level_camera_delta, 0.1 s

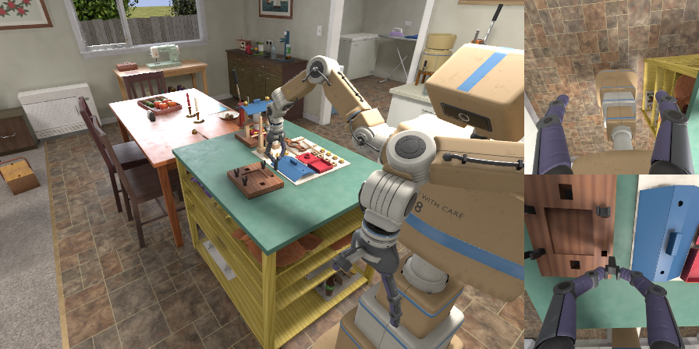R 54 642 1158, 0 100 0, 86 0 51, 16, tips 0 -16 145, 0 17 146. L 195 504 360, 0 100 0, -53 0 85, 126, tips 0 75 146, 0 -74 147. Base. Camera 768, -1 53 85, 100 2 0

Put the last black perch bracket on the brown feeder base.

R485513492500500501485t500525487i500463479 L500500500 B500500500
